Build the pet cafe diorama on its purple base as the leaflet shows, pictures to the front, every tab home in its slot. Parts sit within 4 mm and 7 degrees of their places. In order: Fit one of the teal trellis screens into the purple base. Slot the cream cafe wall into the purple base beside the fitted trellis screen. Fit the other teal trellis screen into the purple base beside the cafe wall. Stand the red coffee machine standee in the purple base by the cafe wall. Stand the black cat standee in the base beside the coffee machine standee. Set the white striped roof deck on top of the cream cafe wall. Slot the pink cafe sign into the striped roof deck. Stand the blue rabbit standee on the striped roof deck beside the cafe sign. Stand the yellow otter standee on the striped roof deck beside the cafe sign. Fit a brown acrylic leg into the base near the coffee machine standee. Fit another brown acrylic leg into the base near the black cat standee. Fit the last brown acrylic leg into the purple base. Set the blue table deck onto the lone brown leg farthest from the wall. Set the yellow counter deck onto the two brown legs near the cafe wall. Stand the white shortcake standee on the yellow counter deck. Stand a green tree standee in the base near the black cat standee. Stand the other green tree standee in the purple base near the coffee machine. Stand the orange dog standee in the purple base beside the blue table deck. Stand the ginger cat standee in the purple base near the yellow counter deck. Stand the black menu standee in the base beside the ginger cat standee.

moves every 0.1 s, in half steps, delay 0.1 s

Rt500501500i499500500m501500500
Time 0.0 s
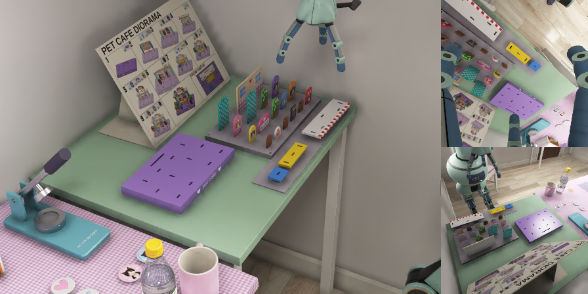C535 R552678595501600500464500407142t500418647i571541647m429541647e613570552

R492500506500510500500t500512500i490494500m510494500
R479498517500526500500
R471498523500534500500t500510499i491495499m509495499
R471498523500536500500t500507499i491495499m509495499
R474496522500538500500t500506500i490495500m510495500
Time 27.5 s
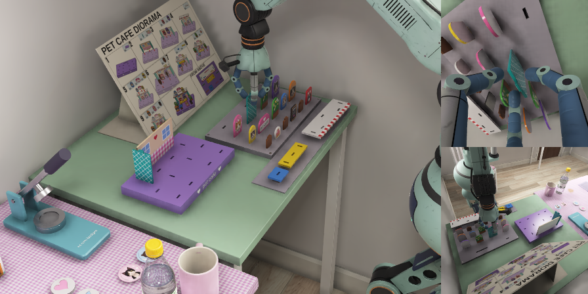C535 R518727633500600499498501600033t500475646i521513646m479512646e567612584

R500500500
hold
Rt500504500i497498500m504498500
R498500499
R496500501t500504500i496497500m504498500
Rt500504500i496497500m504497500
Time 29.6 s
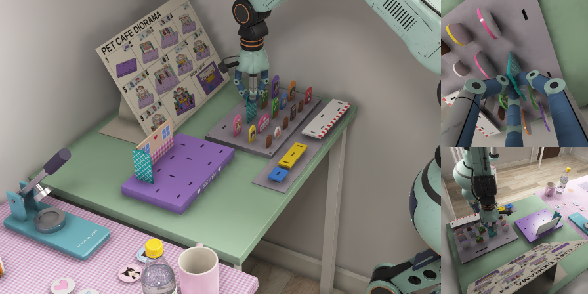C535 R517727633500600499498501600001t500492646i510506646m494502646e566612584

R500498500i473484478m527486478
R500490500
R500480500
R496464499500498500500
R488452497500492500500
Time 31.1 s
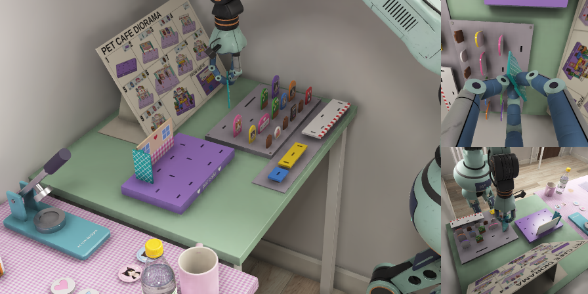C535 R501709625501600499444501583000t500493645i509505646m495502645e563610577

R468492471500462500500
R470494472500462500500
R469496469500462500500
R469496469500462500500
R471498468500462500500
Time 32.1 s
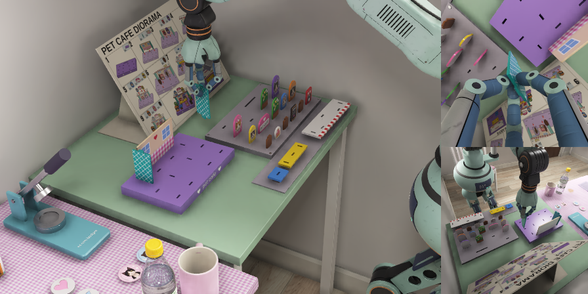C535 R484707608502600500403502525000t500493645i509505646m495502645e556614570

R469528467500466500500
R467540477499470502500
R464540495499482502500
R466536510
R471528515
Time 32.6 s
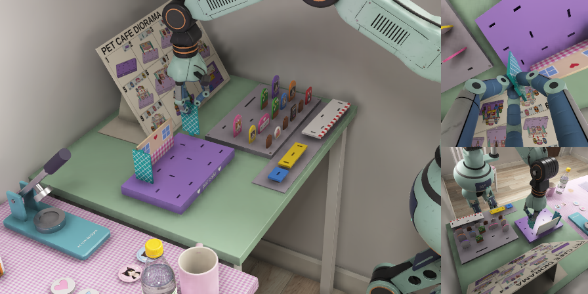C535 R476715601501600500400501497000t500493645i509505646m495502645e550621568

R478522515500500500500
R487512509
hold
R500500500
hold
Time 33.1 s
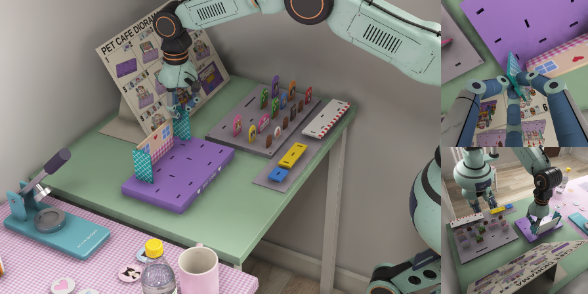C535 R471720604501600500400501497000t500493645i509505646m495502645e546630570

hold
R501502498498498501500
R501504496497498505500
R501506498
R500508500
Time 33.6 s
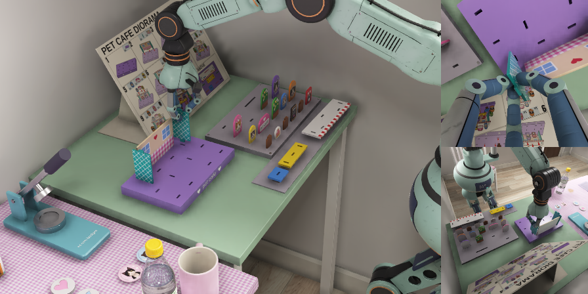C535 R471721603499600499400499496000t500493645i509505646m495502645e546629570

R500510500
R500508500
R500508500
R500510500
R500512500
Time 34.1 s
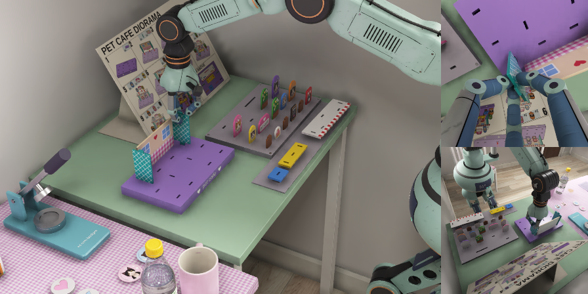C535 R471723603499600499400499496000t500493645i509505646m495502645e546630571

R500514500
R500510500i473484479
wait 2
Rt500512494i484491490m516492490
R500500500t500501499i498499499m502499499
Rt500498500i502501500m498501500
R500500500t500496500i503502500m497502500
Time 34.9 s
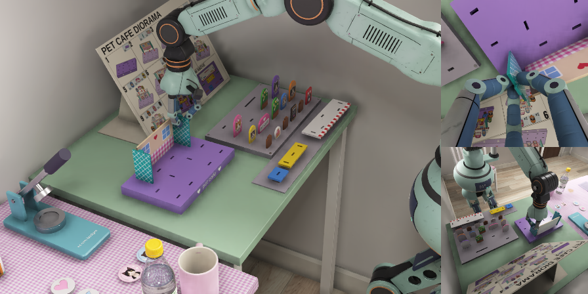C535 R471725603499600499400499496002t500492646i510506647m494502646e546631571

R500490500t500491500i507504500m491506500
R502476501t500491500i509505499m491506500
R510460503i505503500m492506501
R523452508500502500500t500496500
R551454518499506502500t500498501i499499501
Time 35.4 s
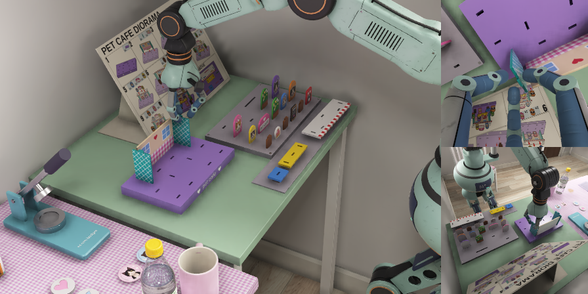C535 R472719604499600499400499496022t500482646i518511646m484509646e547628570

R579464529499512504500
R594478537500516506500
R598490542500516506500
R598498544501516504500
R597502546501518504500
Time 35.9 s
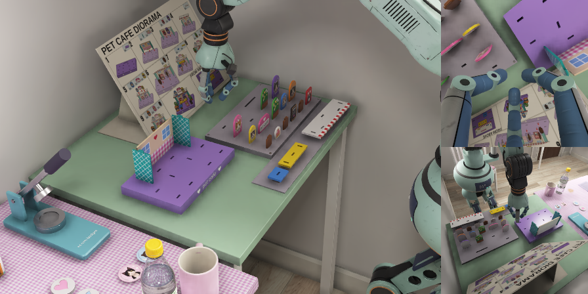C535 R495712613494600499401494508023t500480647i517510647m483510646e561609572

R595506548500518506500
R594510550500518506500
R593512553501520504500
R592514553501520504500
R591518555500518506500
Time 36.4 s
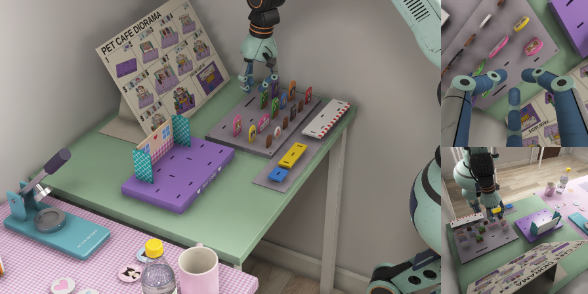C535 R520714626488599501404488526023t500480647i517510647m483510646e575599575

R591518557500518506500
R591520557500518506500
R586524558501518504500
R584528559501518504500
R581530563501516504500
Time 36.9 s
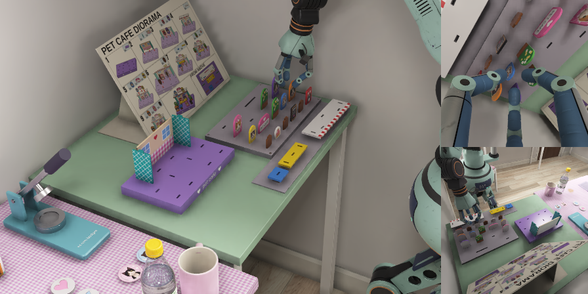C535 R544720641482598504411482541023t500480647i517510647m483510646e584597583

R573536562503514505500
R559542557503512505500
R533546540
R511546521500502500500
R500538508
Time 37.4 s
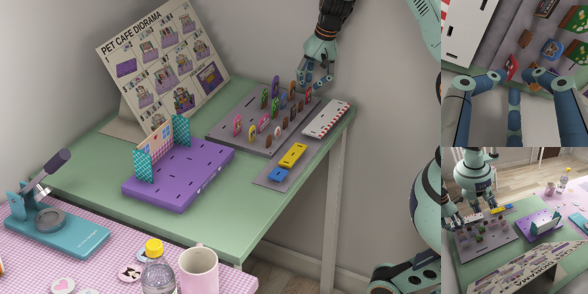C535 R558731655478597506416478550023t500480647i517510647m483510646e589604595

R498528501
R498516499
hold
hold
hold
R501502498t500506500i495497500m504498500
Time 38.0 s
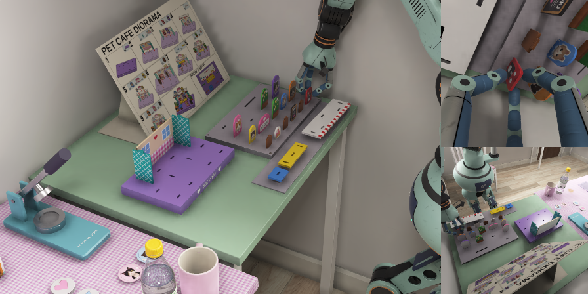C535 R558736656479597507416478550023t500480647i517510647m483510646e588608598

hold
Rt500506500i495497500m504498500
Rt500506500i495497500m504498500
Rt500506500i495497500m504498500
Rt500506500i495497500m504497500
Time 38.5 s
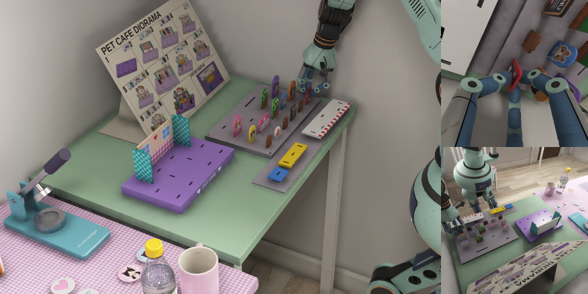C535 R558736655479597507416478550010t500488647i511506647m487507647e588608598

Rt500500499i499499499m505497500
Rm505496500
Rm506496499
Rt500502499i498499499
Rt500511495i488493493m511493492
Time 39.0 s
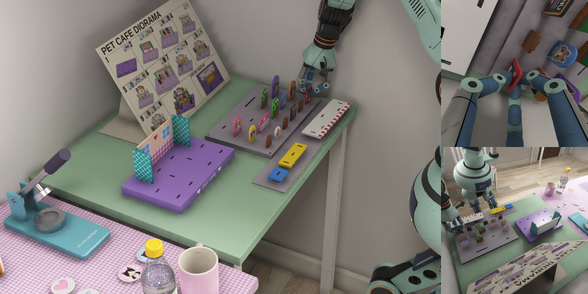C535 R558736655479597507416478550006t500487647i510506647m493505648e588608598

Rt500519490i478487485m520488484
Rt500525485i473483478m527483476
Rt500523485m526484477
hold
R498490499
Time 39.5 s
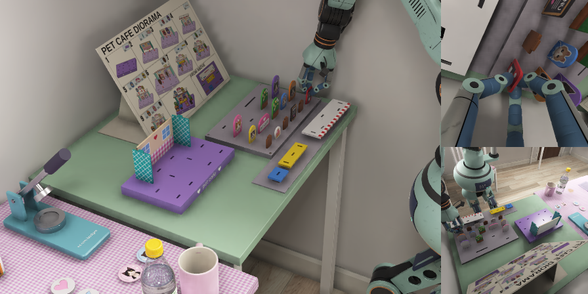C535 R558736655479598506416478550000t500490646i506505645m495504646e588608598

R498478499t500522486m525484478
R497460497
R493444494
R478430482
R459422468
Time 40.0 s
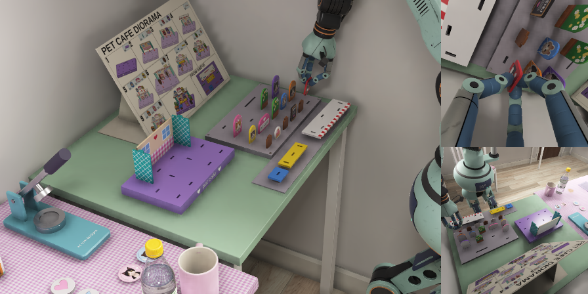C535 R557726654479597507416478550000t500490646i505505645m495504646e589603594

R440432453
R428448442
R422464436
R418476435
R414484432
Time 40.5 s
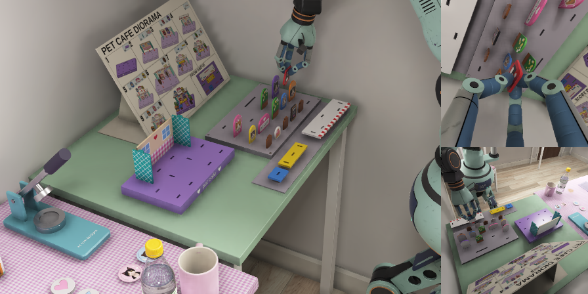C535 R539712640479598507416478550000t500490646i505505645m495504646e587594580

R414490432
R414496432
R414498432
R416502433
R416504433
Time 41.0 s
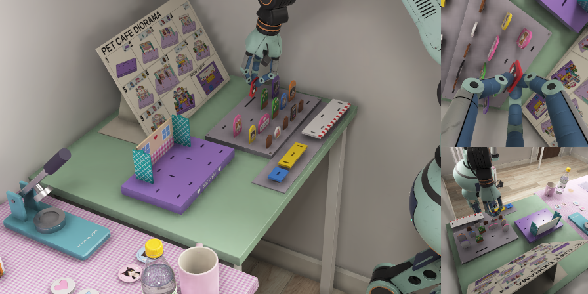C535 R516710622479598507416479550000t500490646i505505645m495504646e579594571

R415506430
R415508430499498502500i476485479
R416512433
R414512432
R414516432
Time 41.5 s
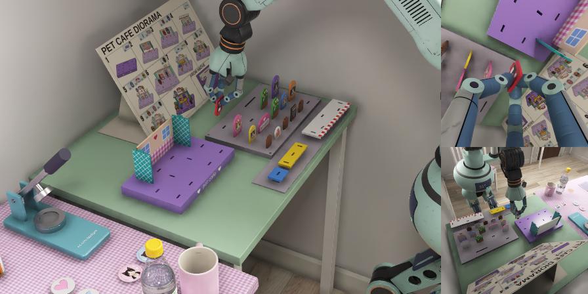C535 R494712603479598507416479549000t500490646i505505645m495504646e569598565

R414518432
R416518433
R418520433
R420524436498498501500
R423530438
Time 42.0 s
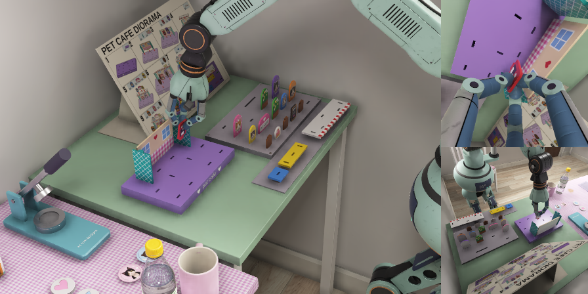C535 R471717585479598507416479549000t500490646i505505645m495504646e556609559

R440538453
R459542468
R475540485
R488532497
R498518501
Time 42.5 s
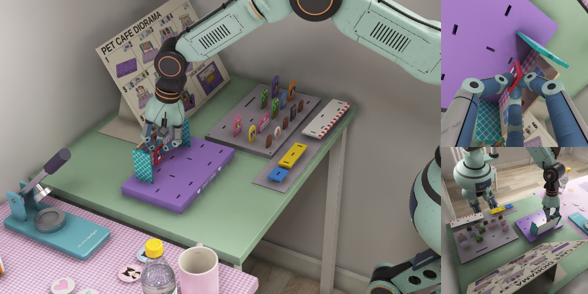C535 R458727576479598506415479549000t500490646i505505645m495504646e545622556

hold
hold
R500500500
R500502500
R500508500502500499500
R502514499
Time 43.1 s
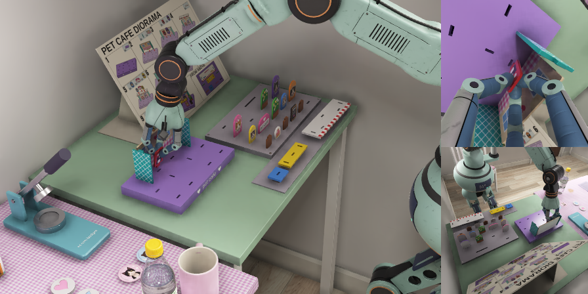C535 R458729576479598506415478549000t500490646i505505645m495504646e545623556

R502514499
R500510500
R500508500
R500510500502500501500
R498512501505500505500
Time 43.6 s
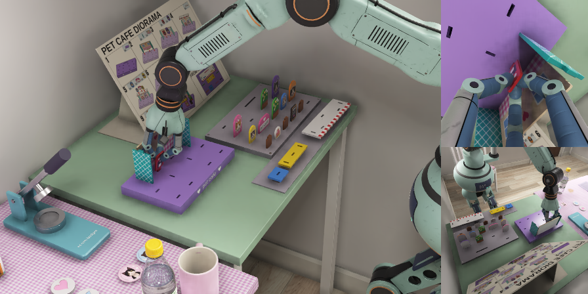C535 R458732576479598507415478548000t500490646i505505645m495504646e544625556

R495514503506500510500
R495510503
R498504501
hold
hold
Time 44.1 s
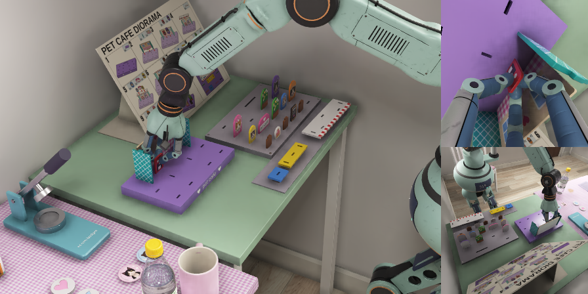C535 R458734576475596510416473548000t500491646i505505645m495505646e544625555

Rt500519488i478486482m522485481
R500502500t500509495i490492492m510492491
Rt500497500i504500500m496500499
Rt500493501i509503502m491503501
Rt500492501i509503502m490504501
R500500500t500493501i509503502m490503502
R502488501t500498501i504501501m495502501
R506476500t500501500i501500500m499500500
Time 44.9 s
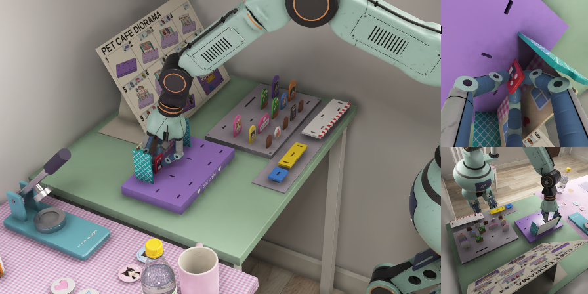C535 R458734576475596510416473548018t500482647i514508647m485509646e544625555

R512462501m501499500
R516456502
R510468503
Rm501500500
hold
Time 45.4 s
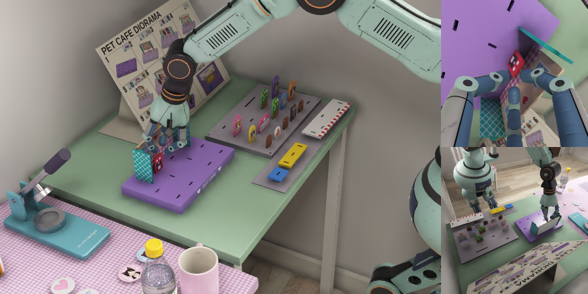C535 R460726577475596510416473548019t500483647i515509647m485508647e547618555

hold
hold
R524472521t500497500i502501500m498502500
R548448544501500498500
R565446560m498501500
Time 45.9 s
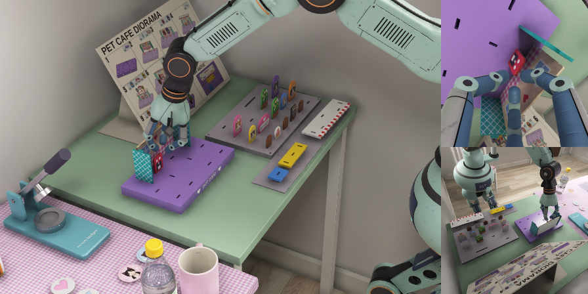C535 R462724578475596510416473548019t500483647i516509647m485509647e549616555

R565462567499500496500
R566474573
R565482575499502496500
R567486577499502496500
R566490579499500496500
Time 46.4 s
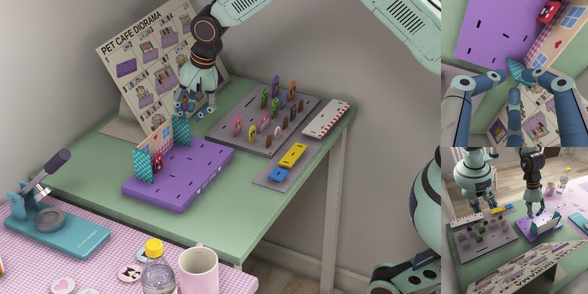C535 R481713599478597510416476549023t500480647i517510647m483510647e562604564

R566496581499500496500
R564498581499502496500
R564500579501502496500
R566502581501502496500
R564504579499502496500
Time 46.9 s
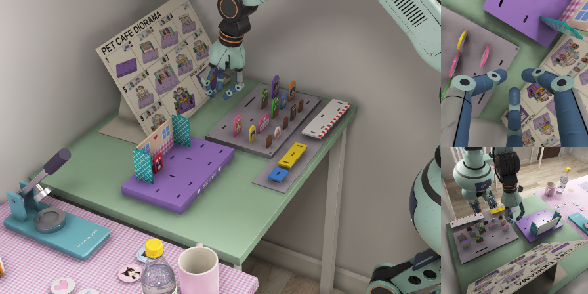C535 R497712618480598509416479549023t500480647i517510647m483510647e568602571

R566506581500500494500
R566506581
R564506579501502496500
R564508579499502496500
R564512579499502496500
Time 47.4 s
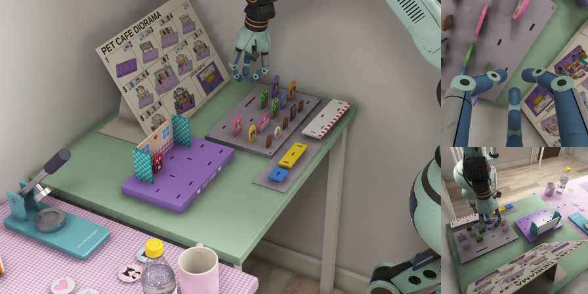C535 R515714640484598508415482550023t500480647i517510647m483510647e574603581

R564516581
R562524578501500496500
R554536570
R543546557
R522548535501502498500
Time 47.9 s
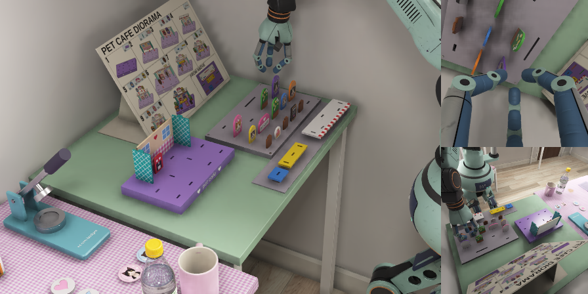C535 R532719660487599507415485551023t500480647i517510647m483510647e578610593

R509548515
R499538504
R498528501
R498514499
R500504500
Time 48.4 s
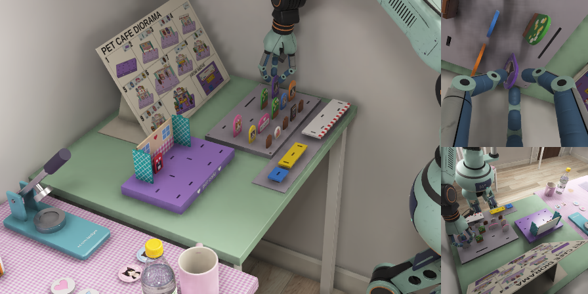C535 R534730665488599507415486551023t500480647i517510647m483510647e577617599

R500500500
hold
Rt500505500i495497500m505497500
R502502501
R506502502t500505500i495497500m505497500
Rt500506500i495497500m505497500
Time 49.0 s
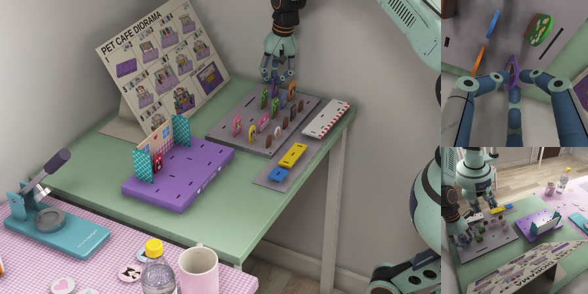C535 R535731666488599508415486551014t500485647i513507647m487507647e577618599

Rt500505500i495497500m505497500
Rt500505500i495497500m505497500
Rt500500499i494497499m506497499
Rt500502499m504497499
Rt500511495i488492492m512492492
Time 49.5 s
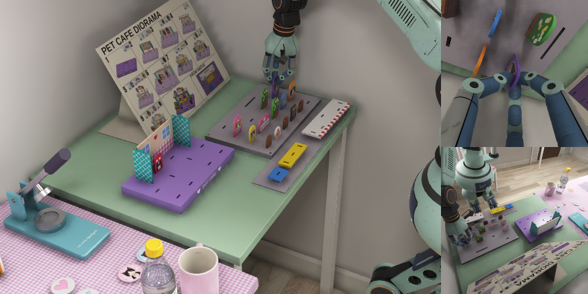C535 R535731666488599508415486551005t500487647i508505648m492505648e577618599

Rt500520489i480487484m521487484
Rt500525484i473484476m527483476
Ri474484477m526484477
R499500502i475484478
Rt500523486
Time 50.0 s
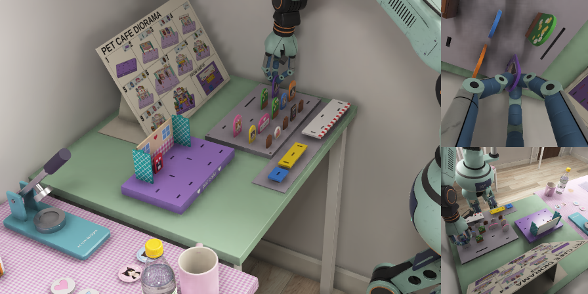C535 R535731666488599507415486551000t500490646i505504646m495504646e577618600

hold
hold
R500490500
R500480500
R501464498
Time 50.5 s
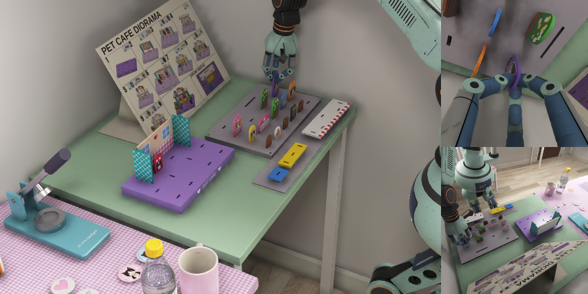C535 R535729666488599508415486551000t500490646i505504646m495504646e577617599

R500448492
R501432473i474484477
R498422454
R488426435500498500500
R478444420
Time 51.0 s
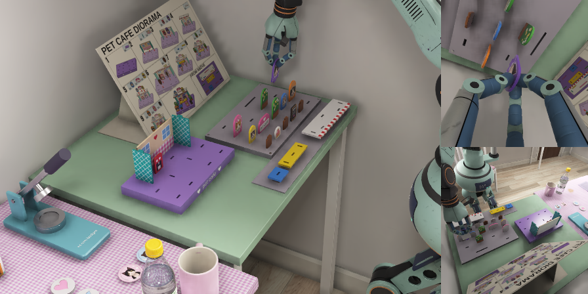C535 R535713659487599508415485551000t500490646i505504646m495504646e580607592

R464460410
R456474408
R450484408
R445492411
R438498413
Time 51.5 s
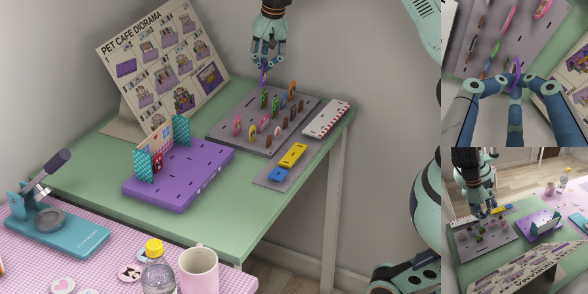C535 R524705635488599508415485551000t500490646i505504646m495504646e580596576

R435502417
R433506418500498500500
R430510420
R427512425
R425514431
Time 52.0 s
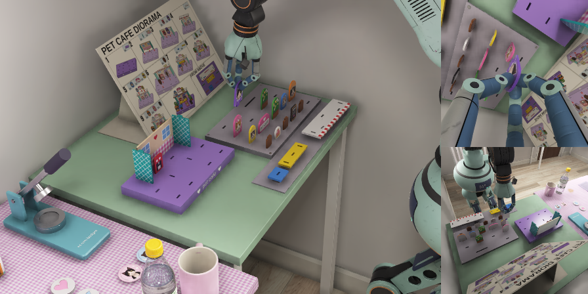C535 R506706612488599509414485550000t500490646i505504646m495504646e574595567

R421516432
R418518435
R415522438
R413524444499498502500
R411528454
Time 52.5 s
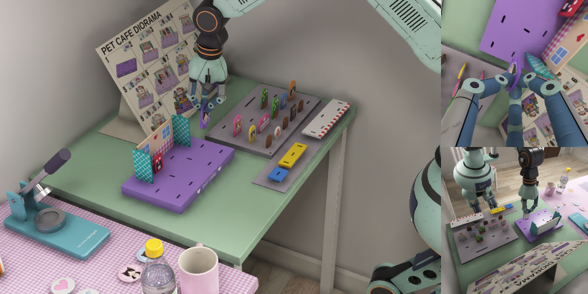C535 R484711595488599509414486550000t500490646i505504646m495504646e562603562

R415530463
R432536476
R451540489
R473538499
R491532504
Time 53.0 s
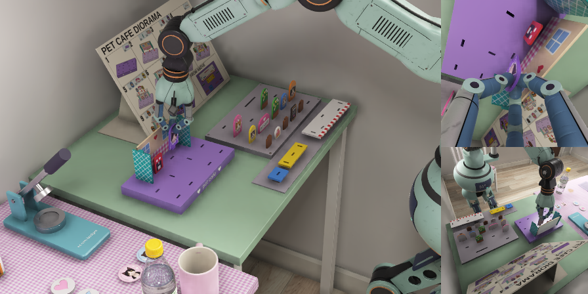C535 R466721588488599508414486549000t500490646i505504646m495504646e548619560

R499518502
hold
R500500500
hold
hold
R500504500
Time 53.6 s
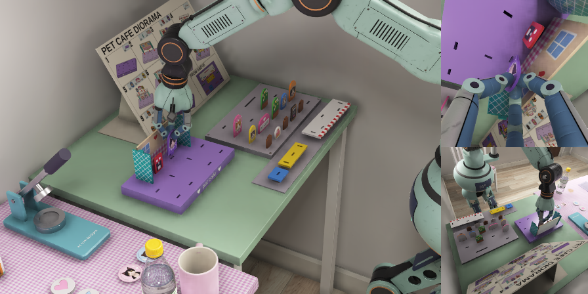C535 R465724588488599509414485549000t500490646i505504646m495504646e547622560

R500510500
R500512500
R500510500
R500508500
R500508500
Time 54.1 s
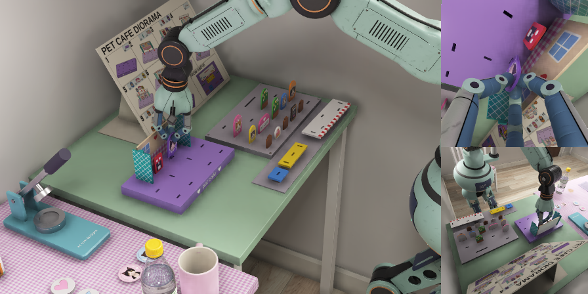C535 R465726588488599509414485549000t500490646i505504646m495504646e546623561

R498512501501500502500
R498516501503500505500
R498510501
hold
hold
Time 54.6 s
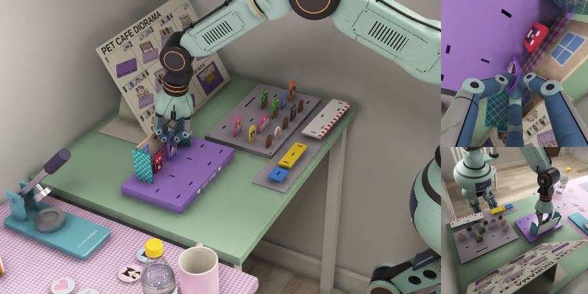C535 R465729588485598510415483549000t500491646i505505646m495505646e546623561

Rt500520487i477485480m523485480
R500502500t500510494i489492491m511492491
Rt500497499i504501499m496501499
Rt500493501i509504501m491504501
Rt500492501i510504501m491503501
R500498500i510504502m492503502
R501488498t500498500i504501500m496501500
